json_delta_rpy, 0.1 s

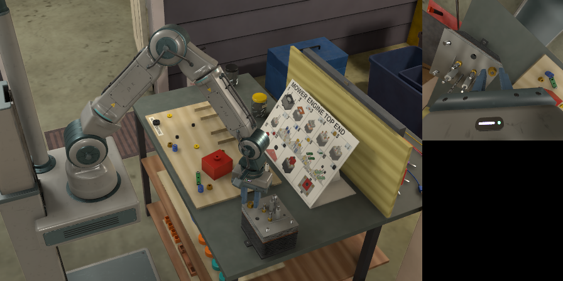R 487 -222 837, 0 -1 -100, -66 75 -1, 28. Base. Camera -26 -1170 1926, 29 73 -62, 93 -38 0

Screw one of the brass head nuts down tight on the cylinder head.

{"arm": {"position": {"x": 0.2, "y": 0.0, "z": -0.4}, "rotation": {"roll": -0.1, "pitch": 0.1, "yaw": 13.0}}}
